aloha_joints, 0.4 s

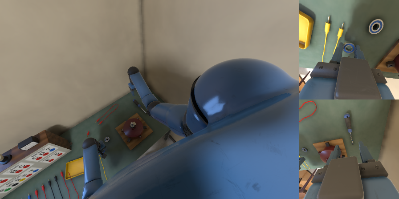R joints 11 32 68 0 -99 -13, 611 -322 232, 0 0 -100, 2 -100 0, 60. L joints -12 4 74 0 -78 15, 436 138 45, 0 0 -100, 5 -100 0, 39. Torso joints 845. Base. Camera 86 -45 979, 44 -35 -83, -62 -78 0
[-0.214, 0.066, 1.300, 0.000, -1.367, 0.263, 0.41, 0.198, 0.555, 1.180, 0.003, -1.735, -0.222, 0.64, 0.845, 0.000, 0.000, 0.000]

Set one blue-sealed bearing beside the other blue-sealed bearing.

[-0.210, 0.119, 1.139, 0.000, -1.261, 0.260, 0.59, 0.198, 0.556, 1.177, 0.003, -1.734, -0.223, 0.64, 0.845, 0.000, 0.000, 0.000]
